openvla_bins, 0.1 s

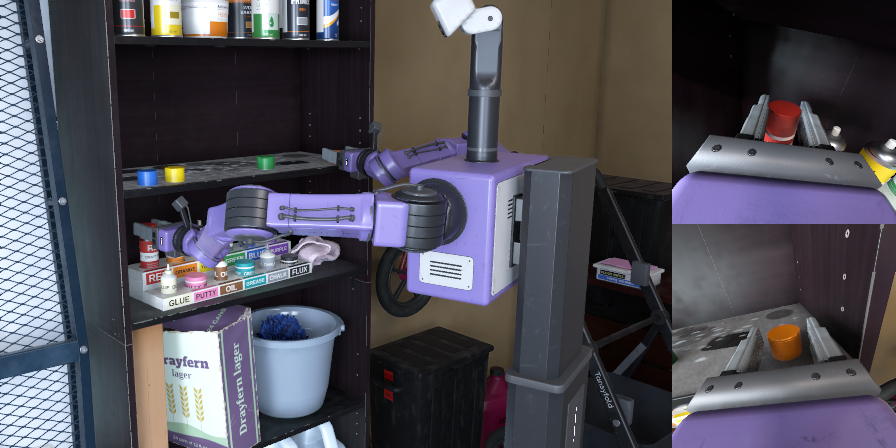R 4 -184 1951, -57 -25 78, 82 -12 56, 62. L -441 8 1756, -79 -20 57, 61 -17 78, 41. Base. Camera 1422, 0 -98 -22

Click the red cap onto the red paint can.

128 128 128 128 128 128 169 128 130 128 128 128 128 78 128 128 128
